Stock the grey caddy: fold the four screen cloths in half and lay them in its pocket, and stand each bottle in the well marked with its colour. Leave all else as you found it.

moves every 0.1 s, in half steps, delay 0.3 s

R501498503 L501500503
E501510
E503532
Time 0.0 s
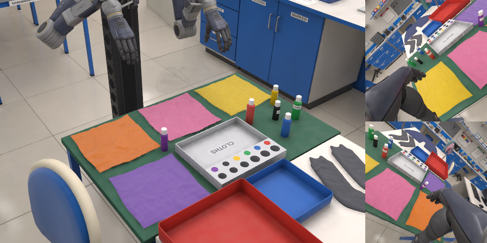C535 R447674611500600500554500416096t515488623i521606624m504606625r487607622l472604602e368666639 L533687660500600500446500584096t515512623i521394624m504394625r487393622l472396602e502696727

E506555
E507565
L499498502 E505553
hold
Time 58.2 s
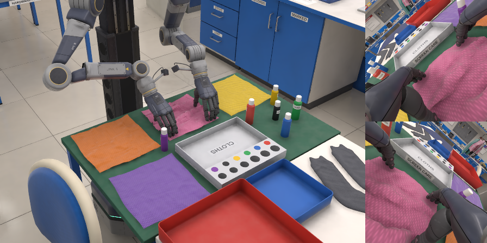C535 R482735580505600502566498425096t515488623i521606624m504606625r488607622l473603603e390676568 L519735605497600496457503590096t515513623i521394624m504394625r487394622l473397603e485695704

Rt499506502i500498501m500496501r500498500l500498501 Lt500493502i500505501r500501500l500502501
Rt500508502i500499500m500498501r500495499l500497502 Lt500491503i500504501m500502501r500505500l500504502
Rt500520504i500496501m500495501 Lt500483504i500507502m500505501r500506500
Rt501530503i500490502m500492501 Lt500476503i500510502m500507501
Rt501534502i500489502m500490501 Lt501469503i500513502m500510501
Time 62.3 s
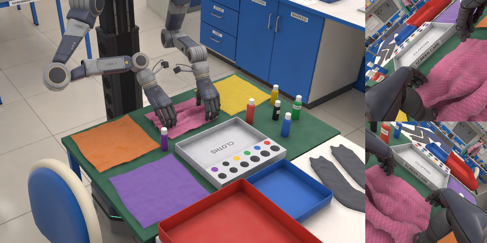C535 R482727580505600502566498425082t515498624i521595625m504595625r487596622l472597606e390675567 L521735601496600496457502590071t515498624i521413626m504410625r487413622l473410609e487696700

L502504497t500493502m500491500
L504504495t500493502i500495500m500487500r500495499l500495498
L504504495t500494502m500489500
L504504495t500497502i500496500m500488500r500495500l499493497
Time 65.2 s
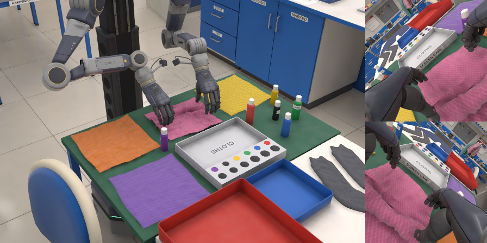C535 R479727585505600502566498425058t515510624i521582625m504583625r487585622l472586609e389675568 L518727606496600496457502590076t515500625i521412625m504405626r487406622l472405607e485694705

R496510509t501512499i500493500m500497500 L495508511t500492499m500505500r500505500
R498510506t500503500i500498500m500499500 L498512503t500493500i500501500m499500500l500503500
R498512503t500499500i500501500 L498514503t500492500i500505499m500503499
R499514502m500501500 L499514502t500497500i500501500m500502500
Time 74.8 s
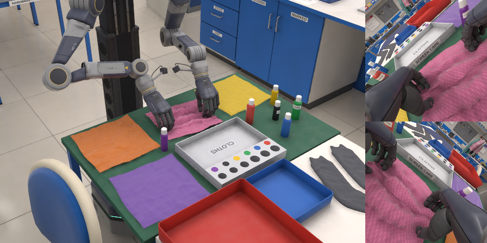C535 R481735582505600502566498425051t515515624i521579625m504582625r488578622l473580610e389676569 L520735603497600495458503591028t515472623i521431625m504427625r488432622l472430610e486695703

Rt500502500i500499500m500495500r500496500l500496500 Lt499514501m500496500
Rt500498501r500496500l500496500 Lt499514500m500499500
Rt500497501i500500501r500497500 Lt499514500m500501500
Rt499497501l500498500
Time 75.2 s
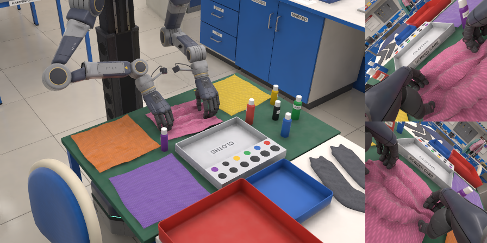C535 R481735582505600502566498425033t516528623i521573624m504580625r488575622l472577610e389676569 L520735603497600496458503590045t515480624i521421625m504420625r488421622l473419609e486695702

Rt499496501i500501501 Lt500499501i500502500m500501500r500504500l500504500
Rt499493501i500502500m500498500r500502500l500502500 Lt501483499i500508500m500503500
Rt499490501i500503500m500499501r500505500l500506500 Lt502471495i500514498m500506499
Rt499489501i500503500m500500501r500506500l500506500 Lt503467491i500515497m500508498r500502500l500502500
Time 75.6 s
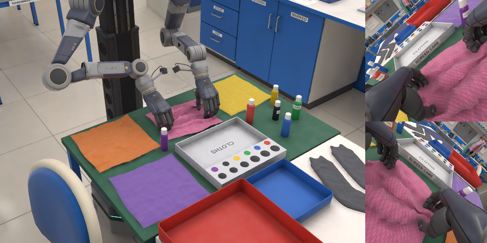C535 R481735582505600502566498425033t516528623i521573625m504578625r488571622l472573610e389676569 L520735603496600496458502590052t515487624i521421625m504420625r488421622l473418609e486695702

Rt499488501 Lt502478494i500510498m500508499r500505500l500506500
Rt499489501 Lt500498500i500503500m500507500r500507500l500508500
Rt499489501i500501500 Lt499508505i500499502r500507500l500507500
Rt499489501 Lt499510505i500497502r500506500l500505500
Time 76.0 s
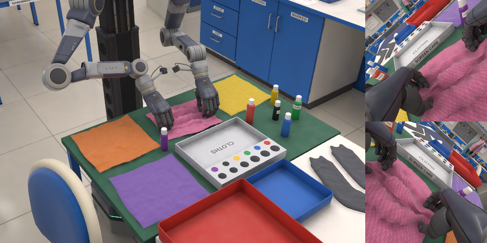C535 R481735582505600502566498425039t515523624i521576625m504577625r488577622l472579610e389676569 L520735604496600496458502591013t517458618i521436623m504424624r488425622l473423609e486695703

R496506505t499489501 Lt499508503m500505500r500504500l500504500
Rt500496501i500499500m499500500r500497500l500498500 Lt499505501r500503500
Rt500498500m500499500r500496500 Lt499506501i500497500m500503500r500499500l500499501
Rt500504500i500497500m500498500r500494500l500494500 Lt499511501i500493500m500500501r500493500l500493501
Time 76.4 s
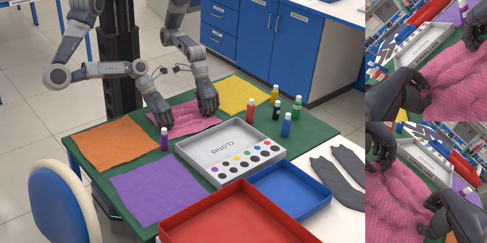C535 R481735582505600502566498425043t515519624i521577625m504577625r488578622l472579610e389676569 L520735603497600495458503591019t516465623i521435625m504427624r488434622l473432609e486695703

Rt501509498i500495499m500497499 Lt500513502i500491501m500498501r500490500l500490500
Rm500496499 Lt500513501m500497500r500491500l500492499
Rt501506499r500498500l500498500 Lt500512501i500496500
Rt500502500m500497500 Lt500512501l500498500
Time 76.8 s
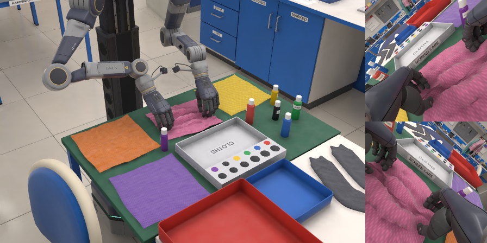C535 R481735582505600502566498425041t515520624i521575625m504578625r488573622l472575610e389676569 L520735603497600495458503591028t515472623i521430625m504427625r488431622l472429610e486695703

Rt500499501i500501501 Lt500512502m499498501
Rt500498501l500499500 Lt500513501
Rt500502500i500499500m500496500r500499500 Lt500502501i500501500r500506500l500506500
Rl500498500 Lt501493499i500504499m500502499
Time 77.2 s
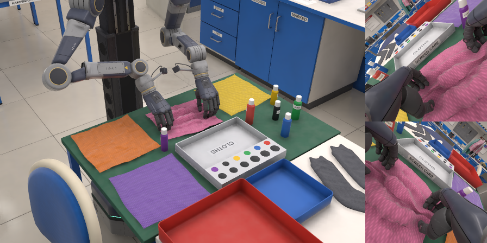C535 R481735583505600502566498425034t516525623i521572625m504576625r488570622l472572610e389676569 L520735603497600496458503591037t515477623i521425625m504425625r488424622l472422609e486695702

Rt500501500r500499500 L498508506t501485497i500507499m501504499
Rt500499500 Lt502482496i500508499m501505499
Rt500501500 Lt502480495i500508499m500505499
Rt500506499i500497500m500495500 Lt501485496i500508499m500507499r500502500l500502500
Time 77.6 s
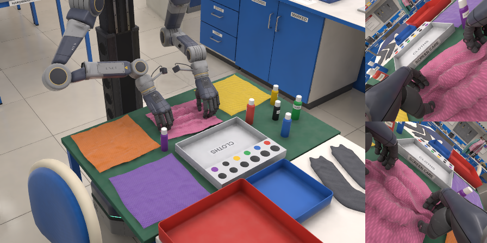C535 R481735583505600502566498425033t516526623i521571625m504576625r488569622l472571610e389676569 L520735604496600496458502591037t515477624i521427625m504424625r488429622l472427609e486695703

Rt501513497i500494499m500494499 Lt500496500i500504500m500506500r500504500l500504500
Rt501515497i500493499m500493499r499499500 Lt499504502i500500501r500505500l500505500
Rt500508498m500493499r499498500l500498500 Lt499508503i500498501r500504500l500504500
Rt500499501i500499500m500494500r500497500l500497500 Lt499507503r500503500l500503500
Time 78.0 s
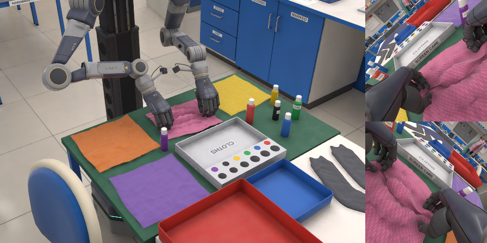C535 R481735582505600502566498425026t516531623i521568625m504575625r488569622l472570610e389676569 L520735603497600495458503591008t517456619i521438623m504428624r488432622l472430609e486695703

Rt499496502m500494500r500497500 Lt500506502i500498500m500504500
Rt499494502i500502501m500495500r500499500l501499500 Lt500506501i500498500r500500499l501500500
Rt499491502i500503501m500496500r500502500l501502500 Lt500508502i500496501m500503501r500496500l501496500
Rt499490502i500504501r500504500l500504500 Lt499510502i500496501m500502501r500494500l500494500
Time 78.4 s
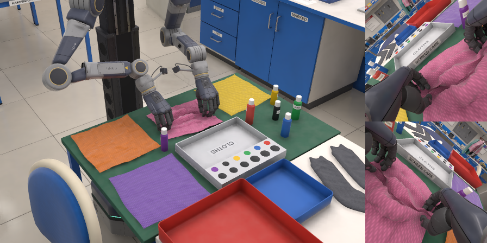C535 R481735582505600501566497425017t516536622i521565624m504573625r487566622l472568610e389676569 L520735603497600495458503591017t516464623i521436624m504429625r488436622l472434609e486695703

Rt500496501i500502500m500500501r500500499l500500499 Lt499504501i500498500m500499500r500499500l500499500
Rt500503500i500498500m500499500r500498500l500498500 Lt499506501m500504500r500499500l500499500
Rt501509498i500494499m500497499r500497500l500497500 Li500501500m500505500
Rt501514496i500492498m500495498 Lt500503501i500499501m500501500r500502500l500502500
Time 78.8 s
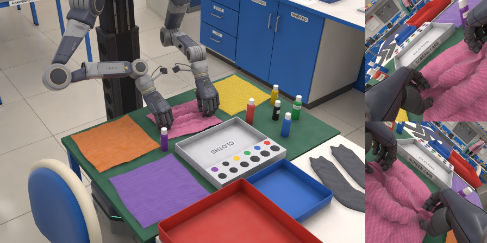C535 R481735582506600501566497425025t515530623i521568625m504573625r487568622l472570610e389676569 L520735603497600495458503591024t515470624i521432625m504429625r488432622l472430609e486695703

Rt501511497m500495499 Lt500496499i500502500m500501499
Rt500503499i500498500r500499500 Lt501490498i500505499m500503499r500503500l500503500
Rt500501500i500499500l500499500 Lt501487497i500506498m500504499
Rt501506498i500496499m500493499r500499500 Lt502480493i500509497m500507498
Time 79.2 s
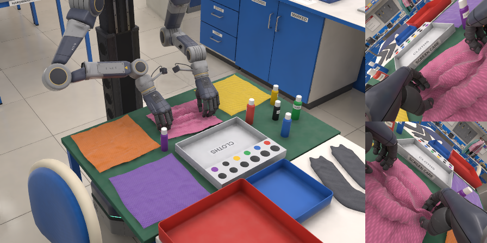C535 R481735582505600501566498425010t516542621i521561623m504573624r487565622l472567609e389676569 L520735603497600495458503591025t515470624i521432625m504429625r488434622l472432609e486695703

Rr500499500l500499500 Lt502482492i500509497m500509498r500501500l500501500
Rt501508497i500494499m500492499r500499500l500499500 Lt502485493i500509498m500510498
Rt501512495i499491498m500493499r500498500l500498500 Lt502485493i499510497m500509498r500501500l500501500
Rt502515493i499489497m500493499 Lt502485493i499512496m500508498r500502500l500502500
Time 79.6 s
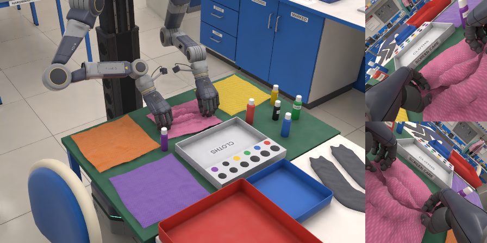C535 R481735582505600501566498425006t516544620i521560623m504571624r487564622l472566609e389676569 L520735603497600495458503591005t517455619i521440623m504430624r488435622l472433609e486695703

Rt502517491i499487495m500493498r500498500l500498500 Lt502484492i499514495m500506499r500503500l500503500
R497504500t502514493m500495499r500497500l500497500 Lt502486493r500503500l500503500
Rt502510495i500488496m500496499 Lt502488494i499513496m500503499
Rt501508497i500490497m500497500 Lt502491496i499511497m500503500r500502500l500502500
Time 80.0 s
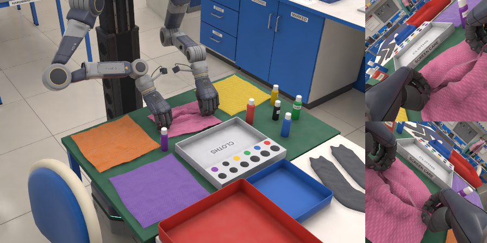C535 R481735583505600502566498425000t516548619i521561624m504564623r487562622l472564609e389676569 L520735604497600495458503591000t516451619i521438624m504438623r488438622l472436609e486695703

Rt501505499i500491498m500498500r500499500l500499500 Lt501494498i500510498m500502500
Rt500502500i499493498m500499500r500499500 Lt501496499i500508498m500501500
Rt500500501r500498500l500498500 Lt500499500i500507498r500502500l500501500
Rt500501500 Ll500502500
L498504503
R496502502
L499502504
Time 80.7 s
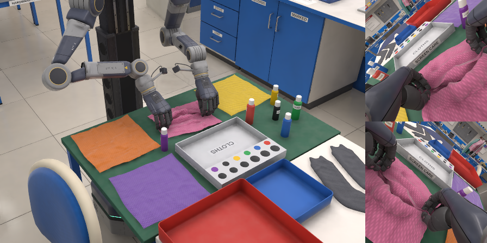C535 R481735583505600502566498425000t516547620i521560625m504563624r487558622l472560609e389676569 L520735604496600495458503590000t516453620i521439625m504439624r488442622l472440609e486695703

R499500502 L499500504
R499496502 L498496503
R498490503 L499490502
R497484500t500502499 L499484502
R499480502 L499480502
R499478502 L499478502
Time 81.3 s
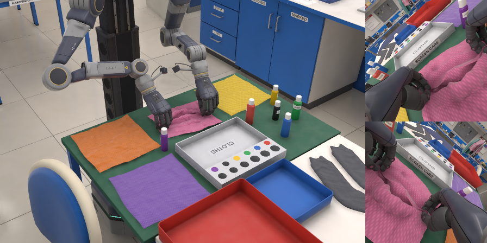C535 R481735583505600502566498425000t516547621i521560625m504563624r487558622l472560609e389676568 L520735604496600496458502591000t516453620i521439625m504439624r488442622l472440609e486695703

R499474502 L499474502
R500470500e504492491 L500470500
R500468503 L500468500
R499470502 L499468502
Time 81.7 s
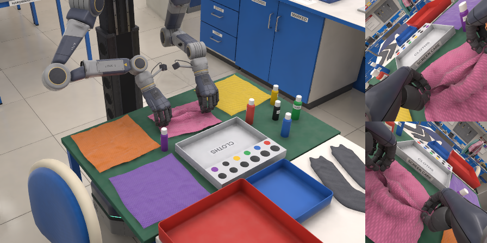C535 R480730583505600502566498425000t516546621i521559625m504563624r487558622l472560609e389675568 L520730604496600496458502591000t516453620i521440625m504439624r488442622l472440609e486696702

R500480503 L500480503
hold
hold
L499500502
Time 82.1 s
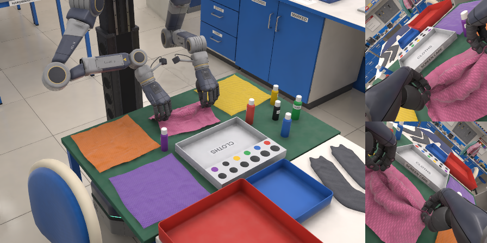C535 R481724582505600502566498425000t516546621i521559625m504563624r487558622l472560609e389674566 L520724604496600496458502591000t516453620i521440625m504439624r488442622l472440609e487696700

R499498502 L499498502
R499492502498500499500 L498492503
R498482499 L498482506498500499500
R498472499497502498500 L498470506495502496500
R500464500495502496500 L498464506495502496500
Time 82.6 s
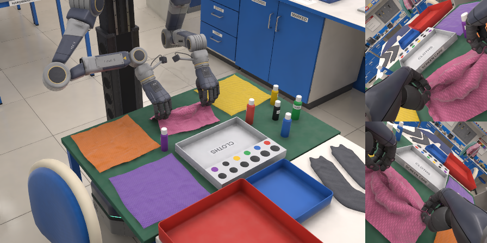C535 R481723583505600502566498425000t516546621i521559625m504563624r487558622l472560609e390674567 L520723604496600496458502591000t516453620i521440625m504439624r488442622l472440609e487696700

R501462498495500496500 L500462507494500498500
R502462497495500496500 L501462506494500498500
R502464497492500497500 L501464506495500496500
R505464496491500496500 L502464504494500495500
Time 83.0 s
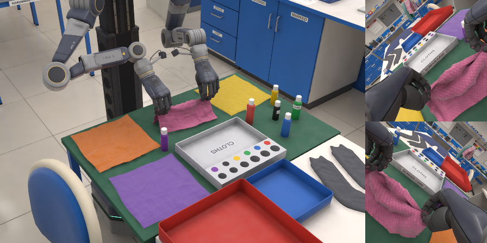C535 R481716582507600499565494425000t516546621i521559625m504563624r487558622l472560609e390674566 L520715605498600492458506591000t516453620i521440625m504439624r488442622l472440609e487696701

R506464495492498494500 L506466502492498494500
R507466493490496493500 L509468501490498493500
R510468490489496492500e507488487 L510468497489496492500
R514468488489496492500e508488486 L514468495489496492500
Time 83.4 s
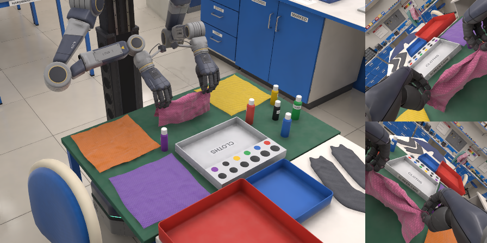C535 R482708580511599493565488425000t516546621i521559625m504562624r487558622l472560609e391674565 L521708605502599487458512590000t516453620i521440625m504439624r488442622l472440609e487696701

R514472488490498493500 L513472492490498493500
R514476488492498494500 L513476492492498494500
R510482490494498495500 L511482495492498497500
R506488495495498496500 L508488499494498498500
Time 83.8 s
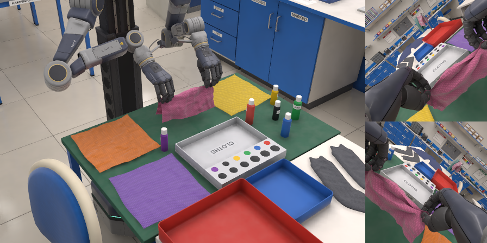C535 R485701577516598486566478428000t516546621i521559625m504562624r487558622l472560609e393672563 L523701604508598480457522588000t516453620i521440625m504439624r488442622l472440609e487696700

L503494500
hold
hold
hold
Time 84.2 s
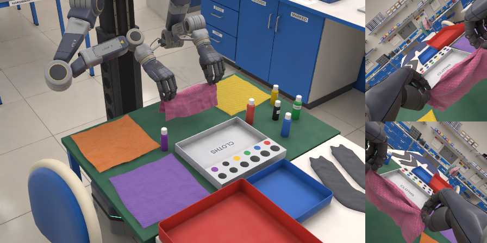C535 R487698575519597483567474430000t516546621i521559625m504562624r487558622l472560609e393671562 L525698602510597476456526586000t515453620i521440625m504439624r488442622l472440609e488697700

hold
hold
hold
hold
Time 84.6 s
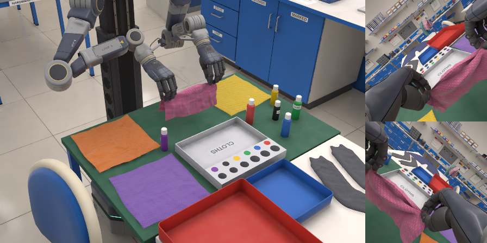C535 R487698575519597483567474430000t516546621i521559625m504562624r487558622l472560609e393671562 L525698602510597476456526586000t515453620i521440625m504439624r488442622l472440609e488697700

R504500495 L505500496
R509500487502500501500 L511500488
R518504478 L515504479502498501500
R521506474 L519506474
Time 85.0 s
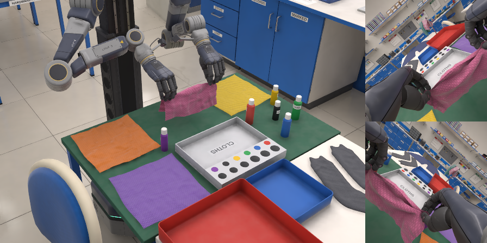C535 R487698575519597483567474430000t516546621i521559625m504562624r487558622l472560609e393671562 L526698602510597476456526586000t515453620i521440625m504439624r488442622l472440609e488697699

R521506471502500501500 L523506472502500501500
R521506471502498501500e508488489 L521508474502500501500
R521508471502498501500 L521508474502500501500
R520508472502500501500 L520508472502500501500
